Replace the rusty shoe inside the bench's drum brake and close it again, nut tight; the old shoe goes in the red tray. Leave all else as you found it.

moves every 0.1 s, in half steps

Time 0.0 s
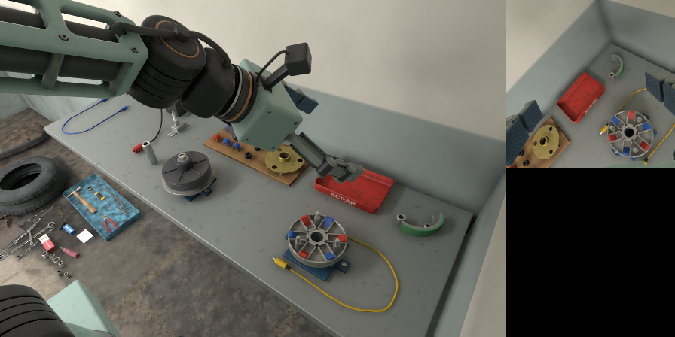C543 R518577346570565531528516405138e413495265

hold
hold
R499502503505504504500
R498506511510512508500
R495510518514520515500
R494516523520526520500
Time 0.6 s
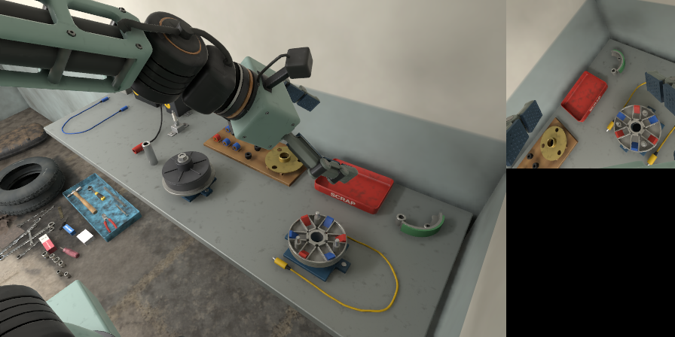C543 R517578348568567529518523404138e414495267

R488520529526532526500e526498521
R482524538531540530500e530498528
R474528545532548534500e529498538
R467534548533554536500e528498546
R455538555533558540500
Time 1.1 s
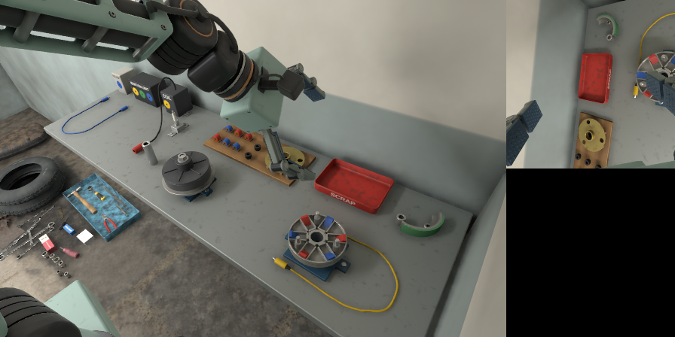C543 R511585358559577524471548417138e422494276

R443540559533562540500
R431542563530566543500
R419542567528570544500e512508566
R409542566524572541500e502512570
R398538566519570540500e496514567
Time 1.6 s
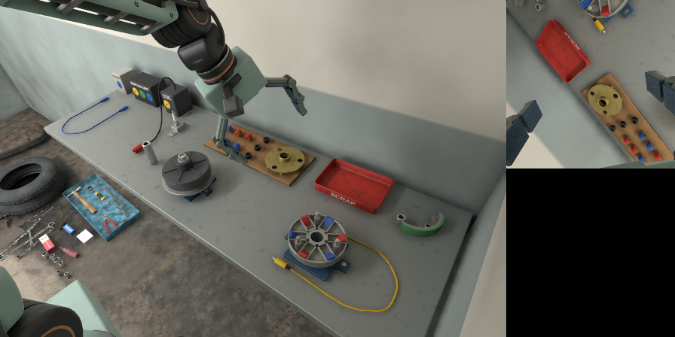C543 R491596375539591515415542469138e426496293

R393536562515570538500e492516565
R389534560511566536500e485516562
R384532556507564533500e481518560
R388526548503558531500e479518552
R393522541500552526500e477518546
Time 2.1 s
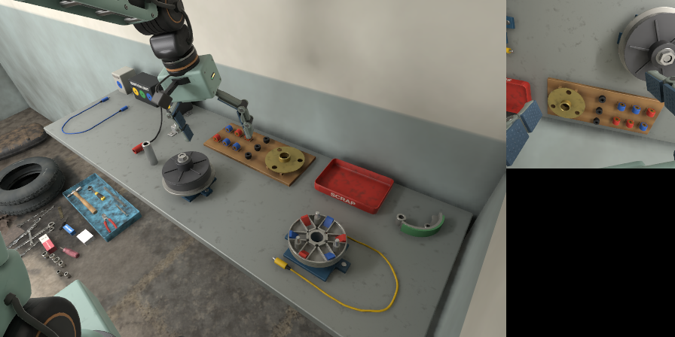C543 R461605391516599506406513530138e421501310

R400518533498546523500e477518539
R413514528498538518500e479516530
R429510522498530516500e480512525
R446508516498522511500
R465504508498514508500
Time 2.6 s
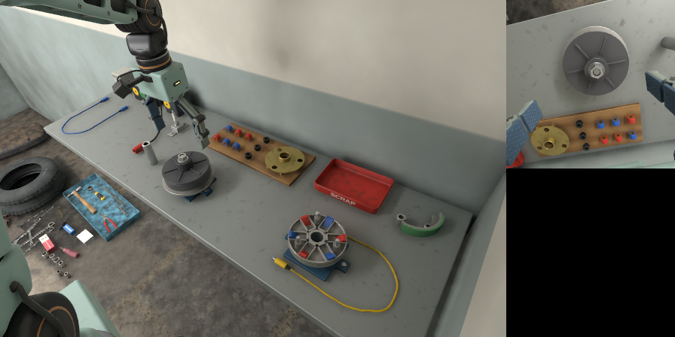C543 R439608398502600500420501560138e415505318

R482502505499508506500
R494500502
hold
hold
R501518497500500500460
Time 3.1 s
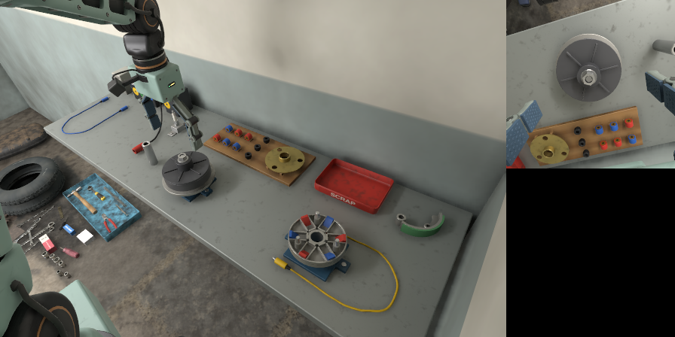C543 R437609398500600500422500563138e415505319

R500536496497500499460
R501538497497500499460
R502532499500500500460
R502526499500500500460
R499524498500500500460
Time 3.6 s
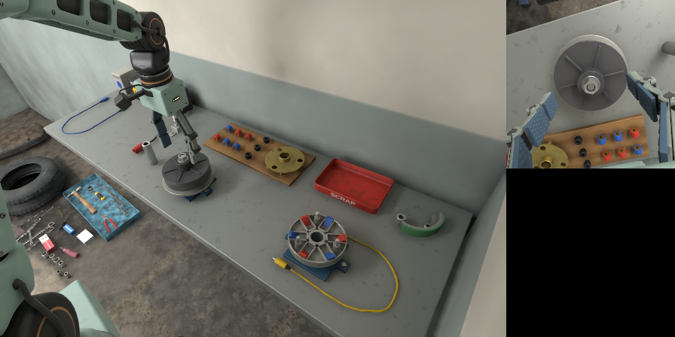C543 R437617397500600499423501563092e415507322

R498514501500500500460
R500504500500500500460
R500500500500500500472
R500500500500500500460
R500500500500500500465
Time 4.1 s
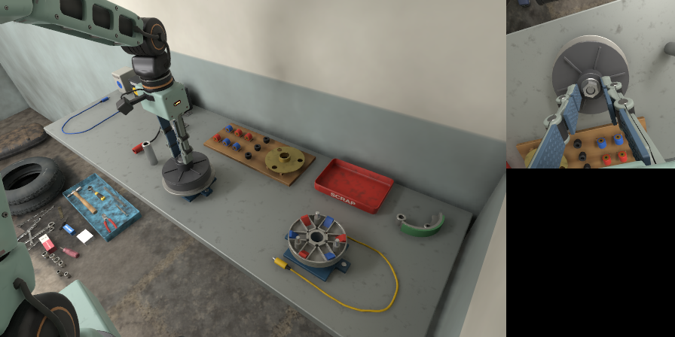C543 R437619398500600499422501563027e415508323

hold
hold
hold
hold
R500500500500484500500
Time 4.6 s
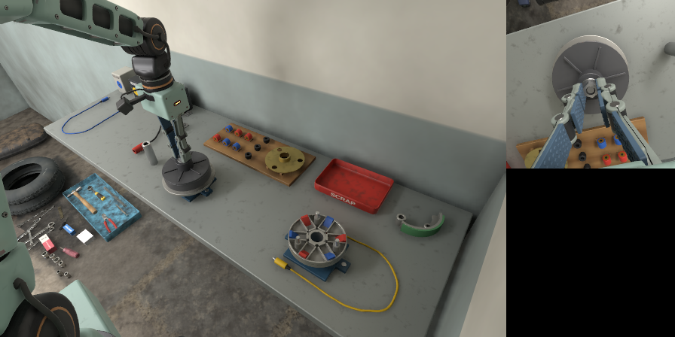C543 R437619398500600499422501562018e415508323

R500500500500468500500
R500500500500462500500
R500500500500458500500
R500500500500436500500
R500500500500412500500
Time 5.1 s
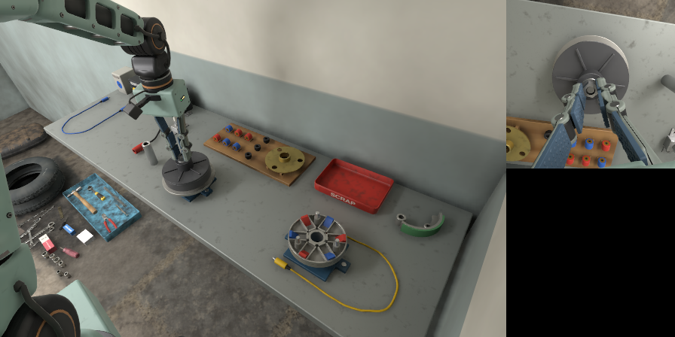C543 R437619398500600498402500519018e418507323

R500500500500402500500e514498496
R500500500501398502500
R500500500501400502500
R502500499500398500500
R502500499500400500500
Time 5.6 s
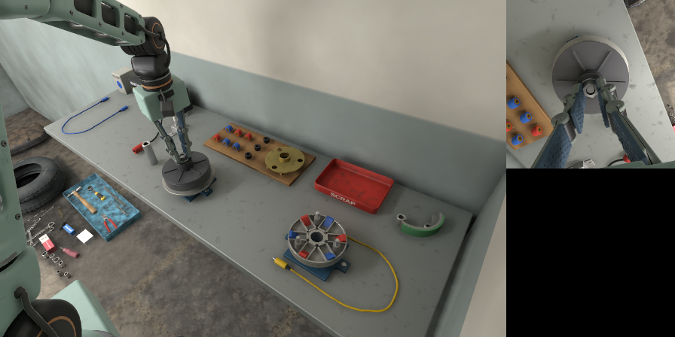C543 R437619398500600498428499431018e423507322

R502500499500400500500
R502500499500400500500
R502498499500398500500
R502498499500398500500e512500497
R502498499500398500500
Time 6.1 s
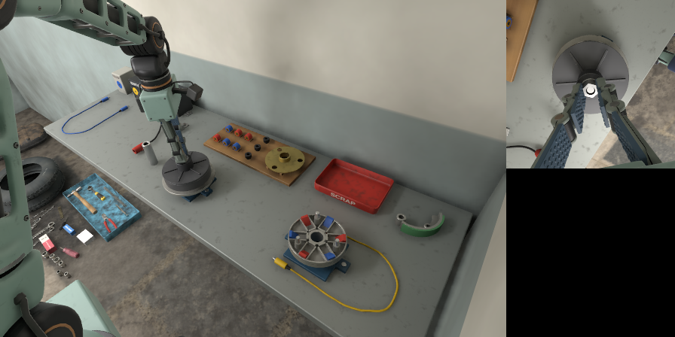C543 R437619398501600499513499401018e427507321

R502498499500398500500
R502498499500402500500
R502498499500416500500
R503498501500434500511
R503500501500464500500
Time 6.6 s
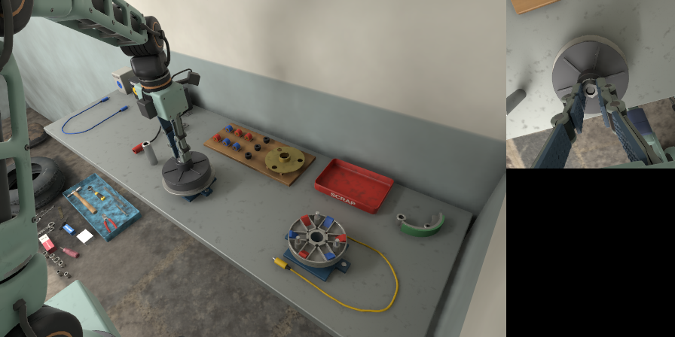C543 R437619398501600499578499437022e432507320

hold
R497500499
hold
hold
hold
R498500501500528500500
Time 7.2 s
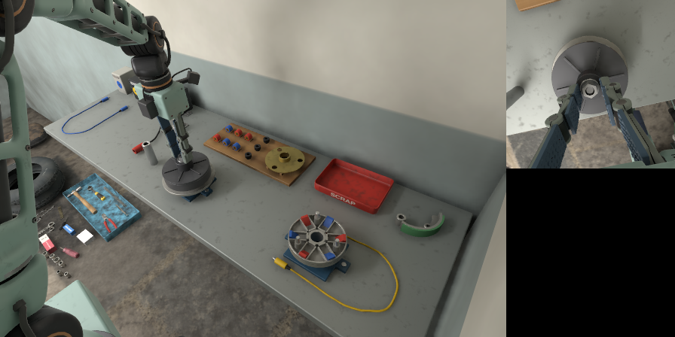C543 R437619398500600499579499438029e432507320

R500500500500560500500
R500500500500586500500
R500500500500602500500
R500500500500606500500e476498504
R500500500500608500500
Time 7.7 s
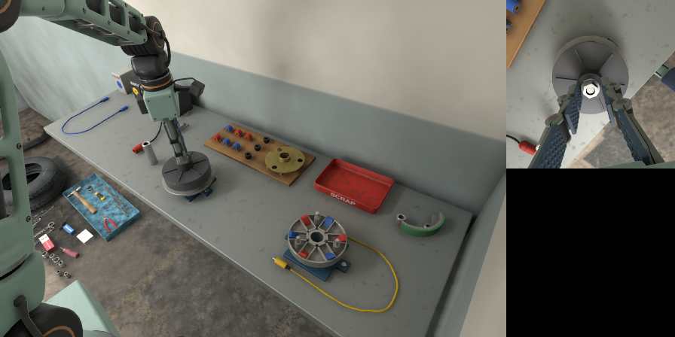C543 R437619398500600499512499401029e428507321

R500500500500608500500
R500500500500608500500
R500500500500608500500
R500500500500608500500
R500502500500608500500e474502505
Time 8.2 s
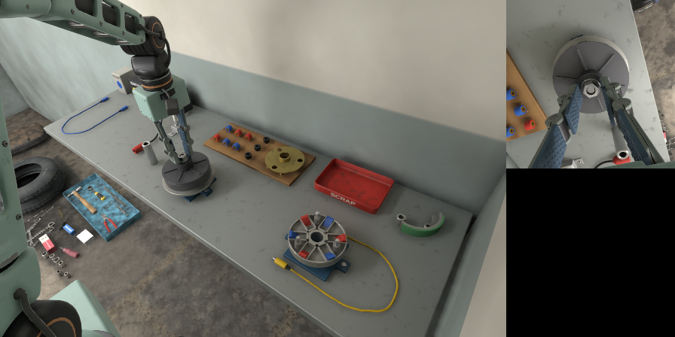C543 R437619398500600499422499437029e423506321

R500502500500610500500
R500500500500608500500
R500500500500608500500
R500500500498608501500
R500500500498608501500
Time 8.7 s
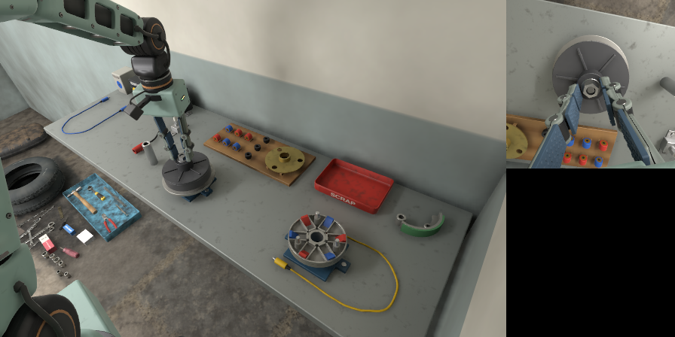C543 R437619398500600499406500533029e417507323

R500500500500608500500e473506506
R499500498500608500500
R499500498499608498500
R500500500497608499500
R499502503500608500500
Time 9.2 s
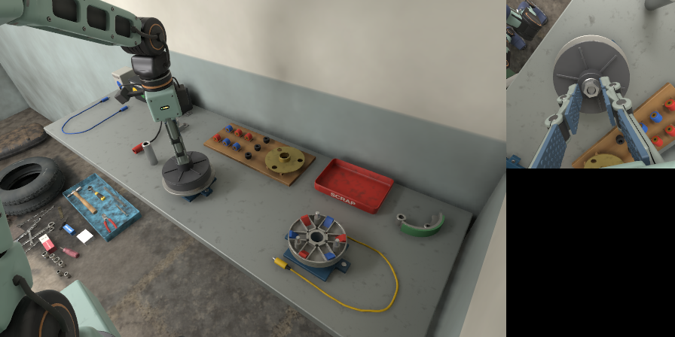C543 R437619397500600498479502598029e411509324

R501502502500608500500e469508508
R500500500500608500500
R500500500500608500500
R501502497497608499500
R500500500497602499470
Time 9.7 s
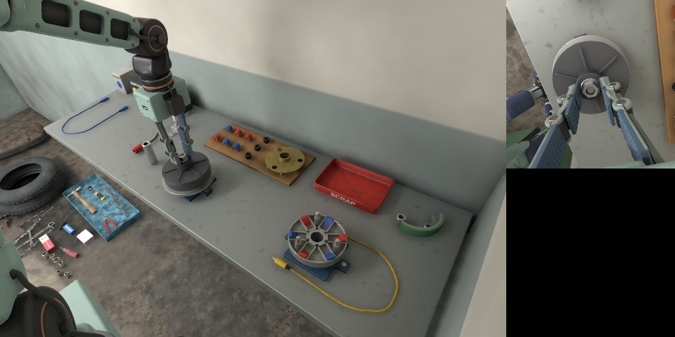C543 R437619397500600499572501570029e403511326

R498500501500574500500
R500500500500544500500
R502500499500518500500
R500500500
R500500500500500500500
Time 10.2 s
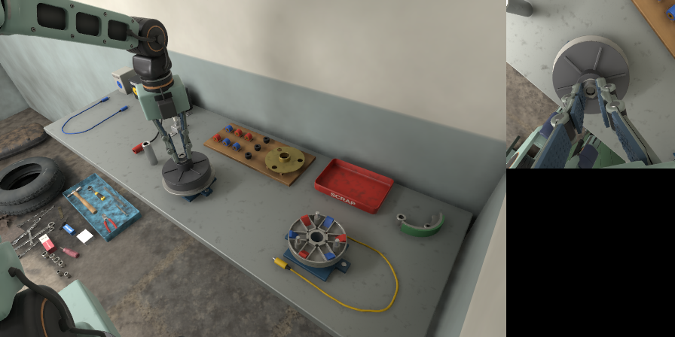C543 R437619398500600499593501537018e400512327

hold
R500500500500496500500
R500500500500472500500
R500500500500442500500
R500500500500418500500e517492494
R500500500502404499500
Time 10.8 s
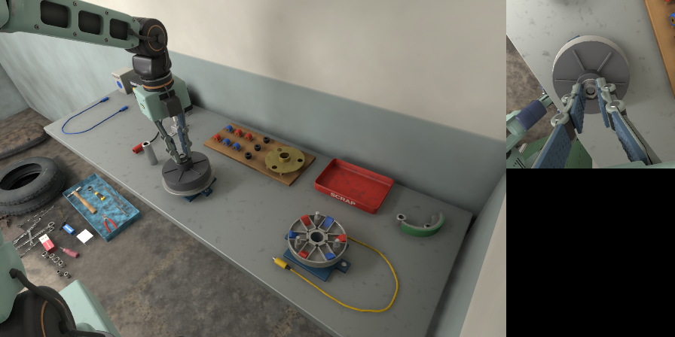C543 R437619398500600498572501570018e403511326

R500500500502396499500
R500498500501396502500
R500498500501394502500
R500498500501394502500
R500498500500394500500
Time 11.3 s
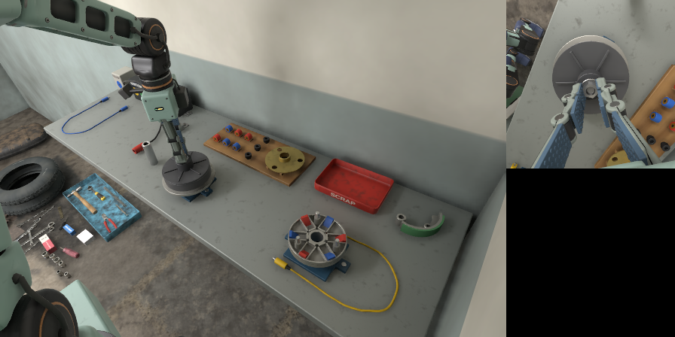C543 R437619398500600499483501598018e411509324

R500498500500394500500
R500498500501394502500e518496495
R500498500501394502500
R500498500500394500500
R500498500500394500500
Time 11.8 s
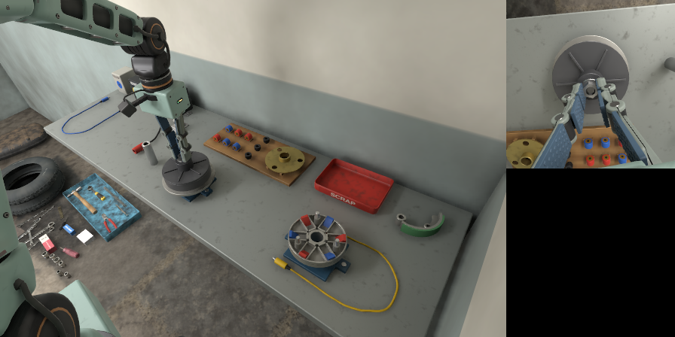C543 R437619398500600498408501539018e416507323

R500498500501396502500
R500498500501396502500
R500498500500394500500
R500498500500396500500
R500498500501396502500
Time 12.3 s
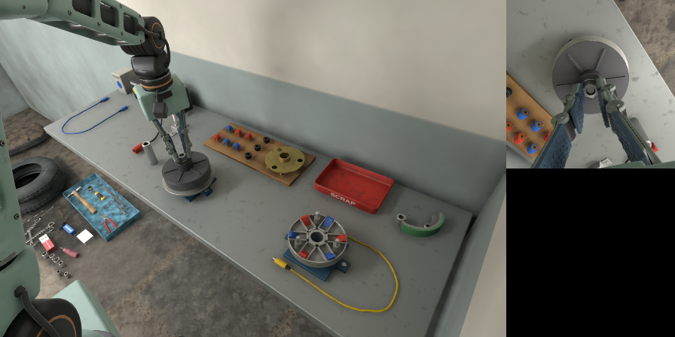C543 R437619398500600498417499445018e422507322

R500498500501396502500
R500498500500396500500
R500498500500394500500e512498497
R502498499500394500500
R502498499500394500500
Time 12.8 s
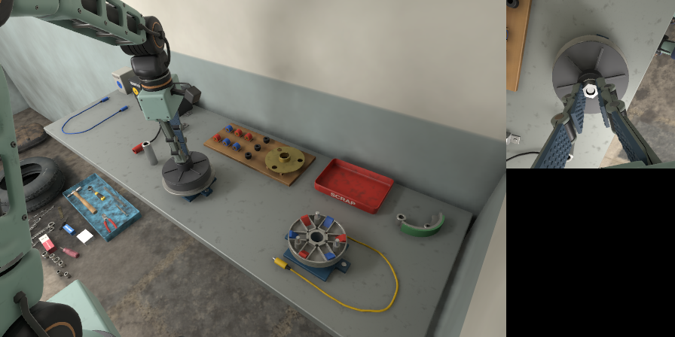C543 R437619398500600499500499400018e427506321

R502498499500396500500
R502498499500396500500
R502498499500412500500
R502498499500432500511
R502498499500462500500
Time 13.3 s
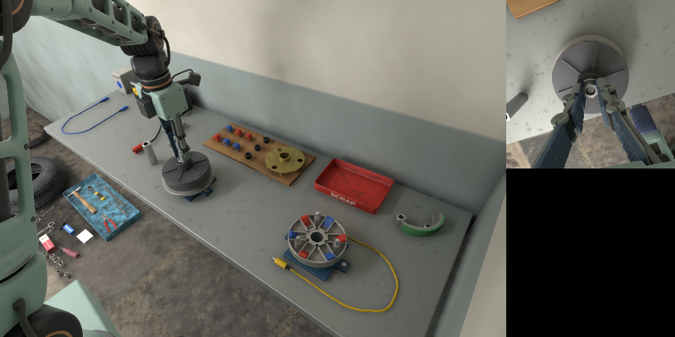C543 R437619398500600499575499434020e432507320

R500498500
hold
hold
hold
R500500500500530500500
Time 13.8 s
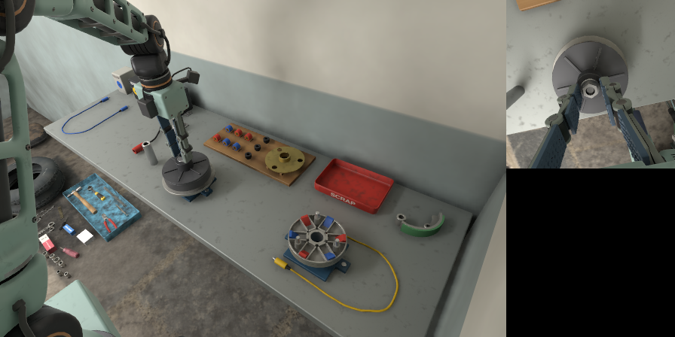C543 R437619398500600499579499438029e433507320

R500500500500562500500
R500500500500586500500
R500500500500600500500e476500504
R500500500500604500500
R498500501500606500500
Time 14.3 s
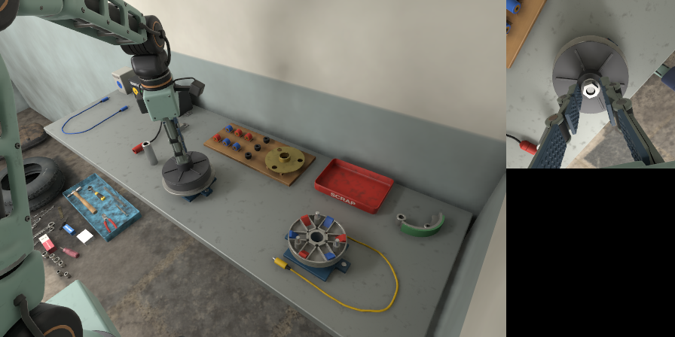C543 R437619398500600499511499401029e428507321

R500500500500608500500
R500500500500608500500
R500500500500608500500
R500500500500608500500e474502505
R500500500500606500500
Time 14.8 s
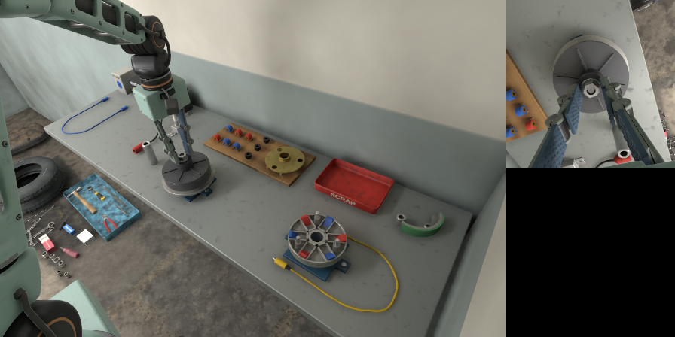C543 R437619398500600499421499438029e423507321

R500500500500608500500
R500500500500610500500
R500502500498608501500
R499502498498608501500
R500500500500608500500
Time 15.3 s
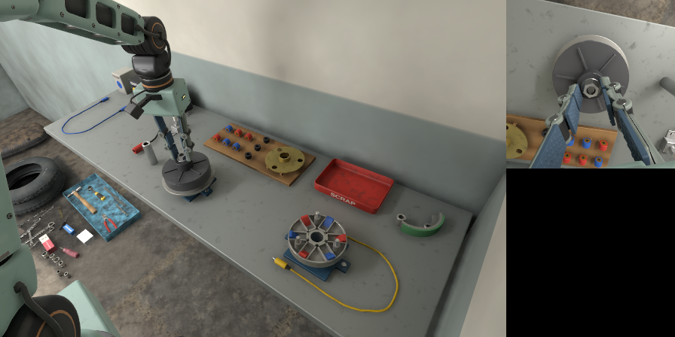C543 R437619398500600499406500533029e417507322

R500500500499610498500e470504505
R500500500500608500500
R498500501500608500500
R500500500500608500500
R500500500498606501500
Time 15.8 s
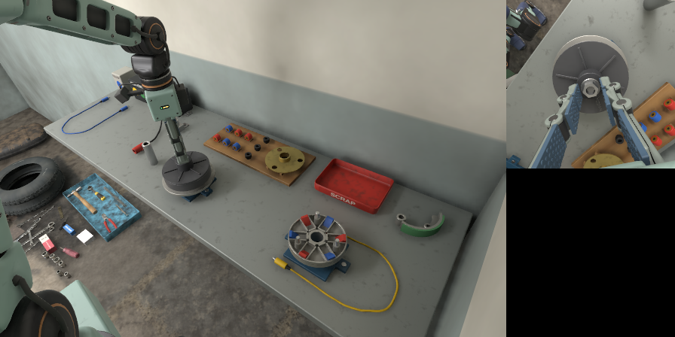C543 R437619398500600499479501598029e411508324

R500502500498608501500e469510508
R500502500499608498500
R499500498499608498500
R500500500500608500500
R501500502500602500470
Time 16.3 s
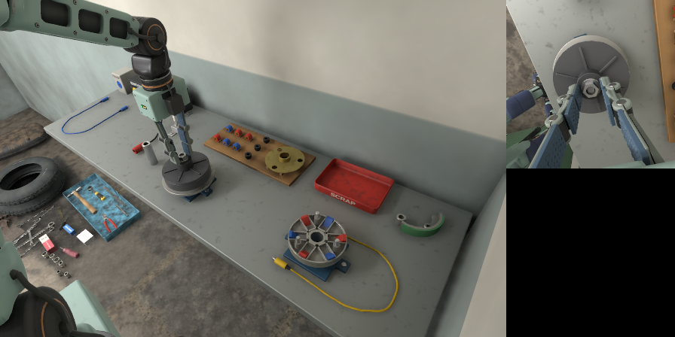C543 R437619398500600499572501569029e403511326

R500502500498572501500
R499500498500544500500
R500500500500518500500
R500500500
R500500500499500498500
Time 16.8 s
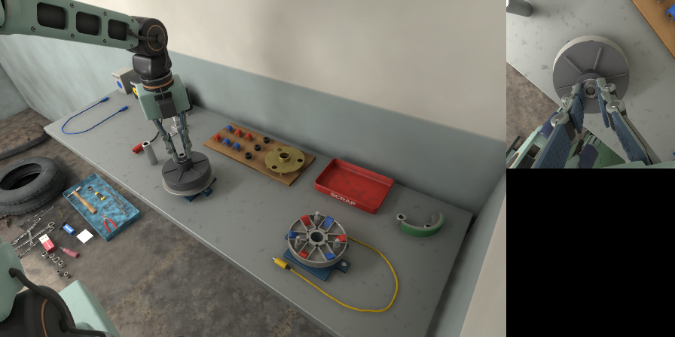C543 R437619398500600499593501538018e400512327

hold
R500500500500500500500
R500500500500496500500
R500500500500470500500
R500500500500442500500e512494497
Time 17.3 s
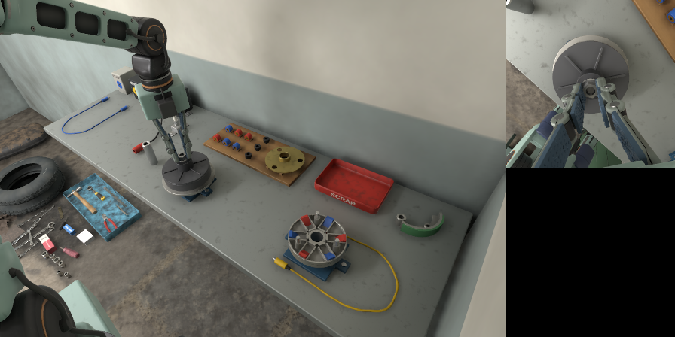C543 R437619398500600499589500545018e401512326

R500500500500416500500
R500500500501400502500
R500498500501392502500
R500498500501392502500
R500498500501392502500
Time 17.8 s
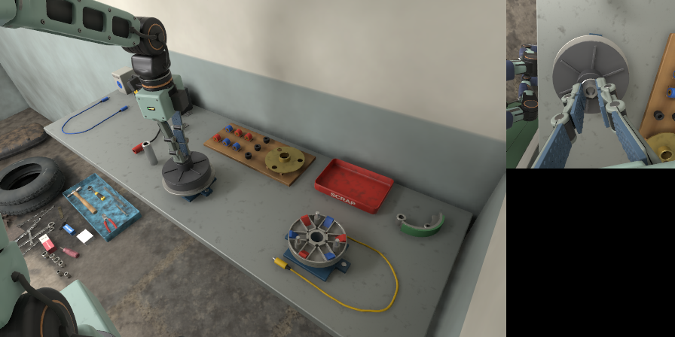C543 R437619398500600498519501598018e408509325

R500498500501394502500
R500498500501394502500e520494494
R500498500500392500500
R500498500500392500500
R500498500501392502500
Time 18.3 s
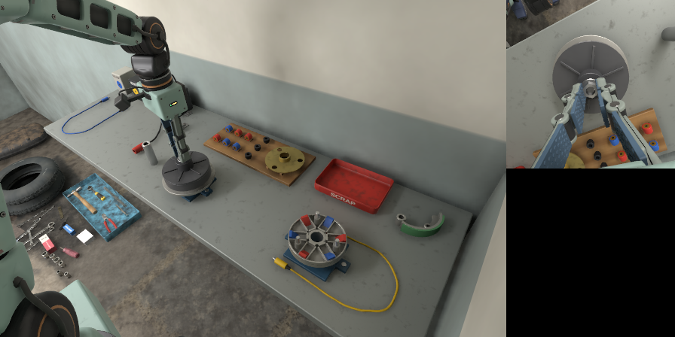C543 R437619398500600498427502568018e414508323

R500498500501394502500
R500498500501392502500
R500498500501392502500
R500496500501392502500
R500496500501394502500
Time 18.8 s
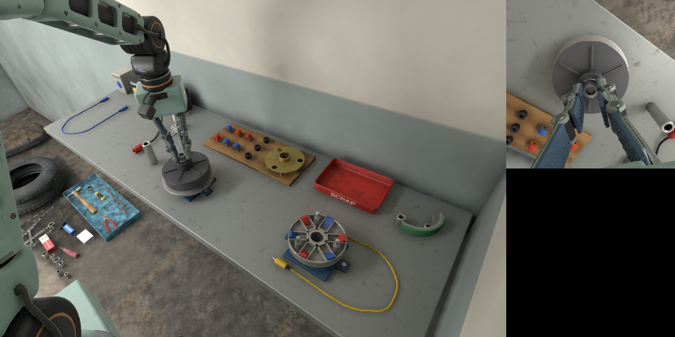C543 R437619398500600498403500475018e421507322

R502496499501392502500e516498495
R502496499501392502500
R502496499500392500500
R502496499500392500500
R502496499500392500500
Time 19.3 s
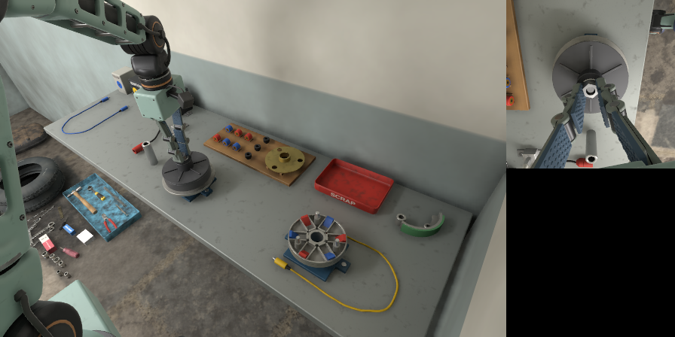C543 R437619398500600498470498405018e426507321

R502496499500394500500
R502496499500392500500
R502496499500392500500
R502496499500392500500
R502496499500392500500
